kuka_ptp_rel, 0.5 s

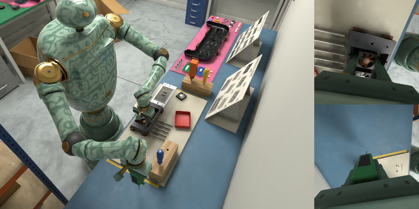R joints 62 32 -25 74 149 165 28, 563 -359 191, -1 0 -100, -100 1 1, 42. L joints 72 12 -94 96 96 -101 28, 389 -8 35, 0 0 -100, -100 1 0, 49. Torso joints 337. Base. Camera 803 -659 1057, -30 59 -75, 89 46 1

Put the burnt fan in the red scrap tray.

R: GRIP(31.5)
L: PTP_REL {A1 0.61, A2 -0.02, A3 0.14, A4 0.26, A5 0.81, A6 -0.37, A7 0.28}
L: GRIP(39.0)
